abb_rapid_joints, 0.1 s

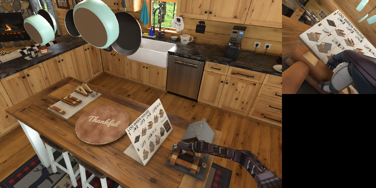R joints -32 53 40 99 39 -39 22, 373 -573 977, 33 -22 -92, 81 -43 39, 33, tips 13 16 105, 20 62 105, 5 61 106, -9 36 47, -19 35 42. Torso joints 732. Base. Camera 648 218 2043, -3 -82 -58, -100 4 -1
MoveAbsJ [-32.2,52.6,39.9,98.8,39.0,-38.8,21.7], vmax, fine, tool0;
g_MoveTo 33.3;
Set_thumb [12.6,15.7,104.6];
Set_index [20.3,61.7,105.5];
Set_middle [5.3,61.5,105.6];
Set_ring [-8.9,36.0,46.8];
Set_little [-18.5,35.4,42.5];
Set_torso [731.8];
Set_base [0.0,0.0,0.0];

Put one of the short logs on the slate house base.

MoveAbsJ [-32.3,52.6,39.9,98.8,39.0,-38.8,21.7], vmax, fine, tool0;
g_MoveTo 41.2;
Set_thumb [12.6,11.7,104.6];
Set_index [20.3,66.7,105.5];
Set_middle [5.4,66.5,105.6];
Set_ring [-8.6,35.8,46.7];
Set_little [-18.2,35.4,42.4];
Set_base [-0.1,-0.1,0.0];
